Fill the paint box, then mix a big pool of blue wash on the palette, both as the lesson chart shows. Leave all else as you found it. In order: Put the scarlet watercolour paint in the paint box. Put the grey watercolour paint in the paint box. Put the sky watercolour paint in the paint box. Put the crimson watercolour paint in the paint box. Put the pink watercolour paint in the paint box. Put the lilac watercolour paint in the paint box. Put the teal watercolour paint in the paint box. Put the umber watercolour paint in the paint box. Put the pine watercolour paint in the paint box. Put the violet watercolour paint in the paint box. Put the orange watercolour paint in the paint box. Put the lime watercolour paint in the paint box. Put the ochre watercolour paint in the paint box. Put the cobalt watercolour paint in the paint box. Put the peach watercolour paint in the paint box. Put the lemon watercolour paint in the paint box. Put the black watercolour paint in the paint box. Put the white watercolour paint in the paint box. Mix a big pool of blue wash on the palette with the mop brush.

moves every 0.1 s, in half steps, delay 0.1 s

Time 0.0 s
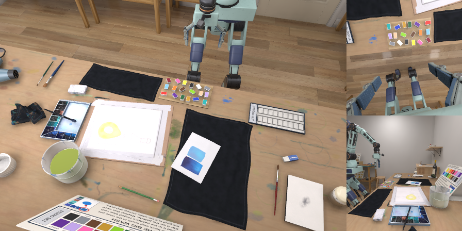C557 R532686469500600500401500511138e559564534

hold
B505502497
B516506489
B530511479
B542515471
B548518467
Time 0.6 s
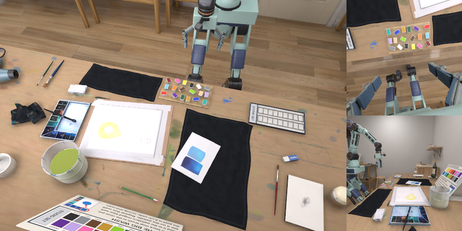C557 R530686461500600500401500516138e560564528

B549518466
B542515470
B531511478
B516506489
hold
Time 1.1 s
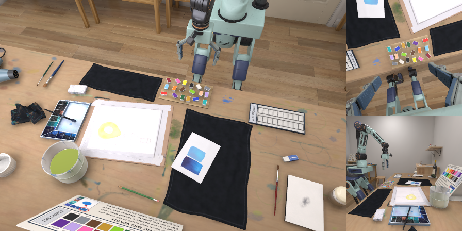C557 R524686442500600500404500526138e560564504

hold
hold
hold
hold
R497500499
R487506496
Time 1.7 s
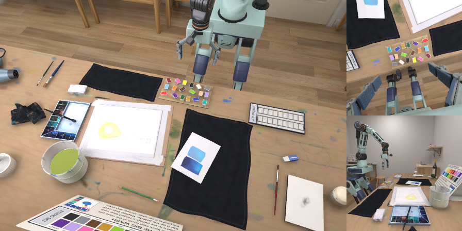C557 R524686443500600500404500526138e560564504

R473512491500498500460
R452522484500496500460
R430530477500494500460
R417536473500494500460
R412538473498494501460
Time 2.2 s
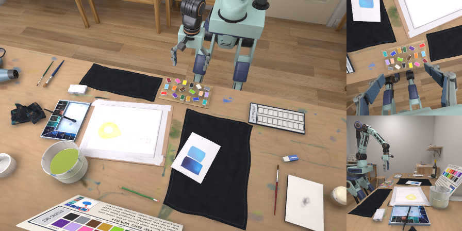C557 R513690439500600500403500524113e554568497

R418542474498492501460
R425548475498492501460
R440556479498496501468
R457560486
R476550492499500503500
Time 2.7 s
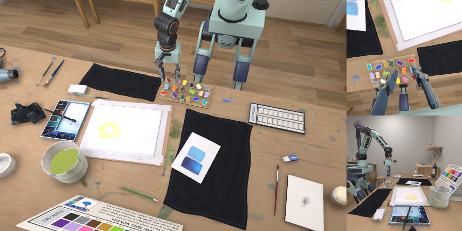C557 R492703432501600500402501518041e538580484

R491536496
R499516498
hold
R501500502
hold
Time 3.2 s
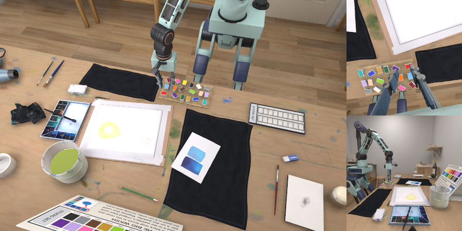C557 R489711431500600500402500518038e534584481

hold
hold
R496512502
R492526506
R486542512
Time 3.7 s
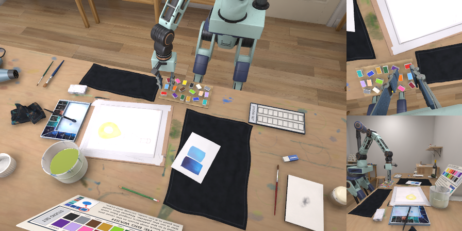C557 R488713432500600500402500518038e533585480

R482550513500498500500
R487544509
R494536505
R499528503
R500522500
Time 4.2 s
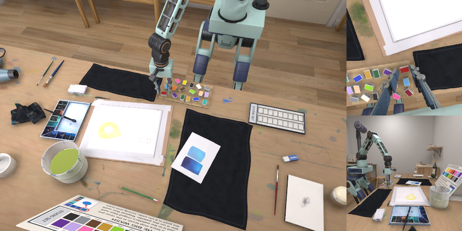C557 R485725434500600500401500517038e528591478

R500512500
R500504500
hold
R500500500500500500481
hold
hold
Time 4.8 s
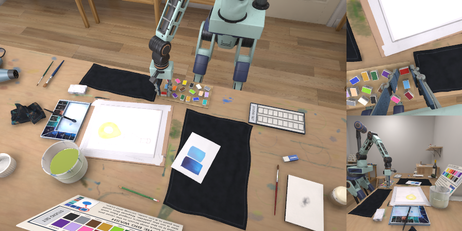C557 R485727434500600500401500517038e527592477

hold
hold
hold
R501492502
R501476502
R512460496500502500500
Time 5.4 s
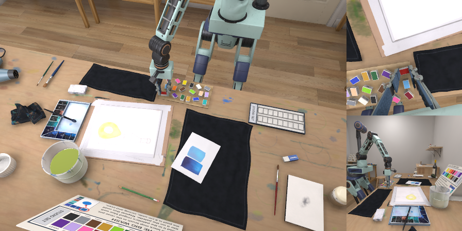C557 R485726434500600500401500517029e527592477

R532450488500506500500
R551458481500514500500
R566478480502526499500
R579496474502534499500
R590500470502536499500
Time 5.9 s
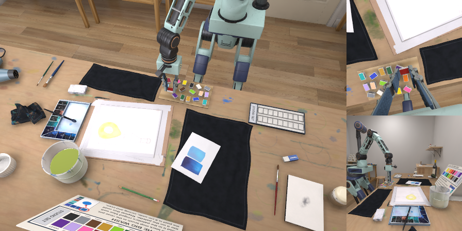C557 R496716431500600500404500528029e537584478

R599500466500536500500
R604500466500536500500
R604500466501536497500
R600500467501536497500
R600500467500536500500
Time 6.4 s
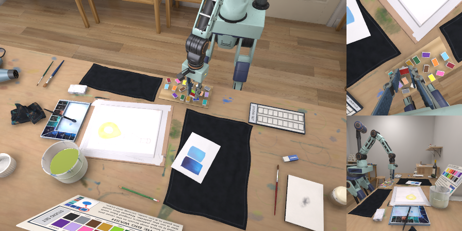C557 R523716422500600500420500559029e553581473

R602500467500536500500
R602500467500536500500
R600500467500536500500
R600500467500536500500
R602500467499536498500
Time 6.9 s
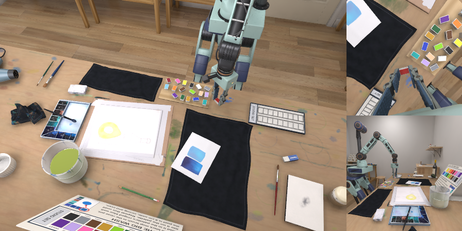C557 R551716413500600500445500584029e571582469

R601500465499538498500
R601500465500538500500
R600502467500536500500
R602500467500536500500
R602500467500536500500
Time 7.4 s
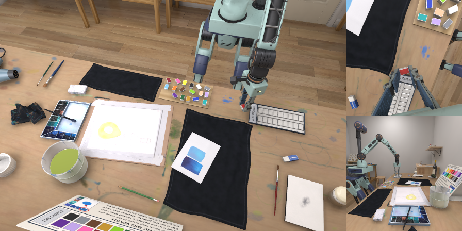C557 R579716404500600500477500597029e589585466

R600502467499536498500
R600500467499536498500
R600500467500536500500
R587504472498534501500
R563508479497526499500
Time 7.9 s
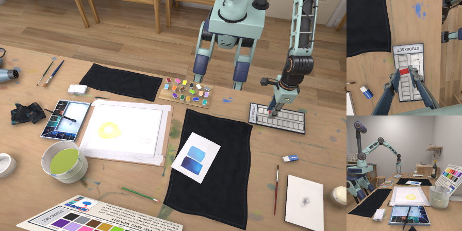C557 R607716395500600501512499599029e606594464

R542512486499518498500
R527522491
R515524495
hold
hold
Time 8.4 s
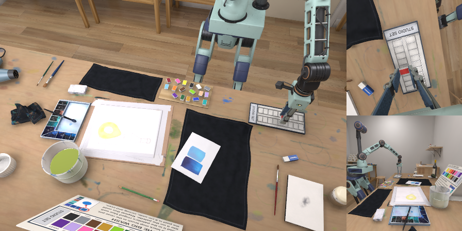C557 R619721391500600500526500596029e613600463

hold
hold
R500508500
R498514501
R498514501
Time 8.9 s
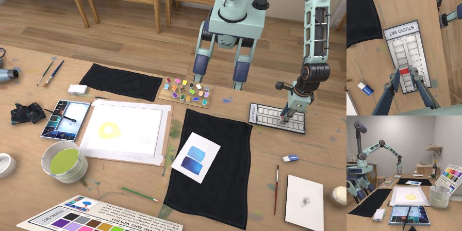C557 R619721391500600500526500596029e613601462

R500510500498498501500
R500512500
R500514500500500500500
R500514500
R500510500
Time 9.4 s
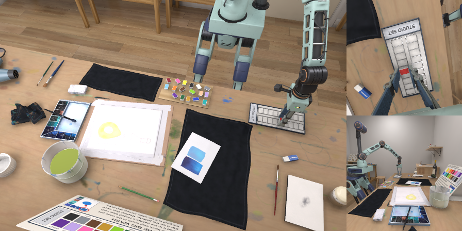C557 R618725391500600500526500597029e613602461

R500506500
R500504500
hold
hold
R500502500500500500510
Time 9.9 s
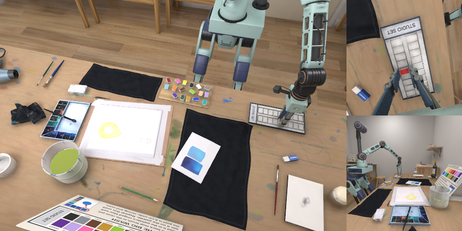C557 R618727391500600500526500597029e613603461

R500502500500500500506
R500500500
hold
R500496500
R498482501
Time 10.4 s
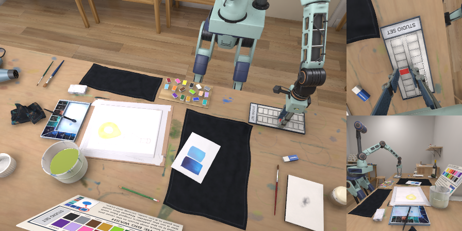C557 R618727391500600500526500597035e613603461

R495466503
R481454512500494500500
R463454525500488500500
R445470537500478500500
R431488546500466500500
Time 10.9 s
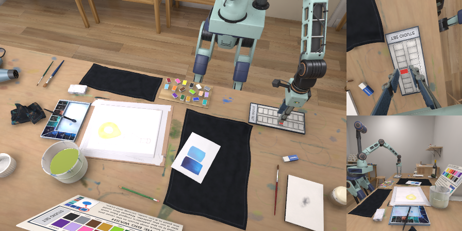C557 R614718394500600499521501598035e610595465

R423498552503462501500
R416500556503462501503
R413500558500464500500
R412500560500462500500
R413500559503462501500
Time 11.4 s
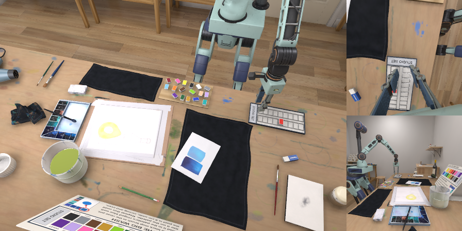C557 R592717408500600499487501599038e596584470

R413500558503462501500
R414500557501464502500
R411500558501462502500
R413500558502462499500
R411500558502462499500
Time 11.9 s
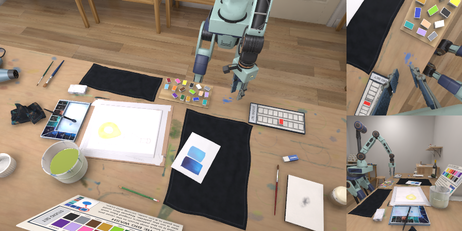C557 R568717424500600499452501588038e580576476

R414500557501462502500
R418500555501464502500
R433504545501468502500
R451510531500474500500
R468520521
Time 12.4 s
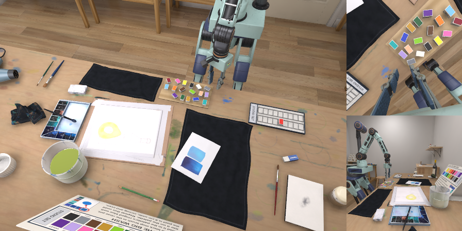C557 R545717439500600499425500566038e564572482

R479526513501496502500
R492518506
hold
R498500501
hold
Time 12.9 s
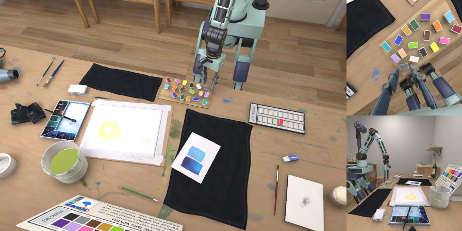C557 R540721443500600500421500562038e560574480

R500502500
R500508500
R502516499
R502520499500498500500
R500520500
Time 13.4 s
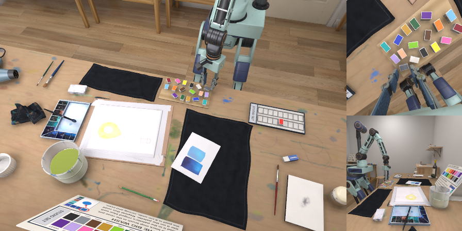C557 R540724442500600500421500561038e560575479

R498516501
R499510498
R500506500
hold
hold
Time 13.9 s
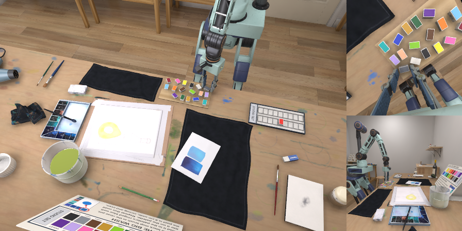C557 R540727442500600500421500561038e558578476

hold
R500500500500500500481
hold
hold
hold
hold
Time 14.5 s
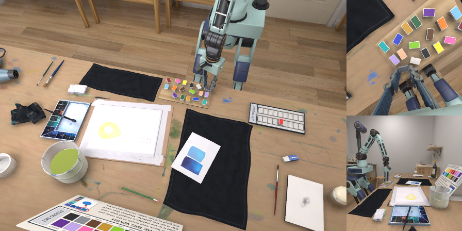C557 R540727443500600500421500561029e558578476

hold
R500492500
R500478500
R511462495500502500500
R526450485502506499500
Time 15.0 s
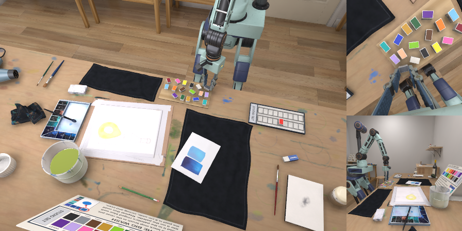C557 R541724442500600500421500561029e559576478

R538458478502514499500
R544480476500524500500
R549494473500532500500
R560500468500536500500
R566500462500536500500
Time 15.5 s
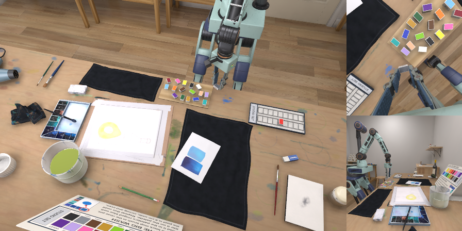C557 R552716436500600500436500576029e569573481

R570500460500534500500
R570500460499534498500
R569502463499534498500
R571500462499536498500
R571500462500536500500
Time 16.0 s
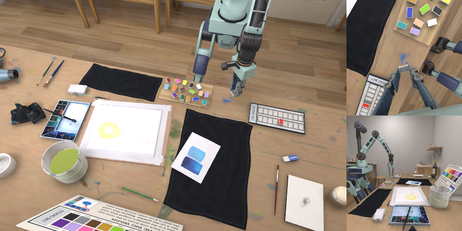C557 R572716425500600500464500593029e581576477

R569500463500536500500
R568500461500534500500
R568500461500534500500
R568500461498534501500
R565500465497536499500
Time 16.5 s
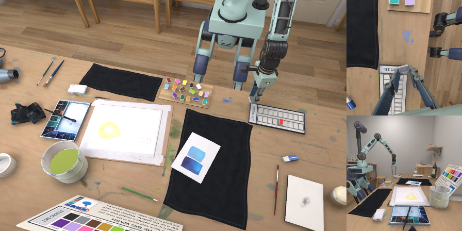C557 R591716415500600501498499600029e595581473

R555502472499536498500
R544508476500530500500
R542516477500520500500
R535526480499512498500
R521530487
